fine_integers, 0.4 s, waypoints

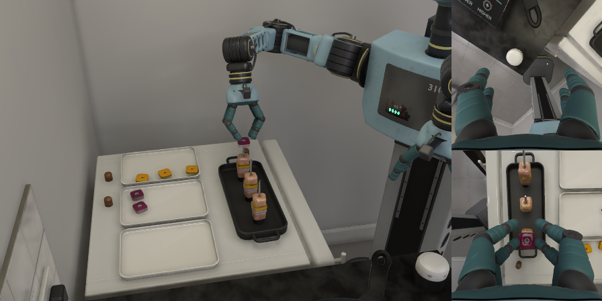R 373 -334 170, 23 33 -91, 81 -59 -1, 24, tips 19 -20 131, 19 20 131, -19 21 131, -19 -20 131. L 399 163 284, 0 0 -100, 0 -100 0, 112, tips 19 66 131, 19 -66 131, -19 -66 131, -19 66 131. Base. Camera 1164 384 837, -59 -59 -56, -70 71 -1
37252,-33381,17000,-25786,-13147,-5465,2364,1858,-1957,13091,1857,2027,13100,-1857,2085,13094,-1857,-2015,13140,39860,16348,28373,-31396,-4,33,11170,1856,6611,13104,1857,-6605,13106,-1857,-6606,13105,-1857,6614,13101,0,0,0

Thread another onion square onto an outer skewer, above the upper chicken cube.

37245,-33305,15266,-25786,-13147,-5467,1011,1858,-1431,13068,1857,1460,13080,-1857,1517,13074,-1857,-1330,13098,39863,16353,28367,-31406,-4,33,11170,1856,6610,13104,1857,-6605,13106,-1857,-6606,13105,-1857,6614,13101,9,-4,-1
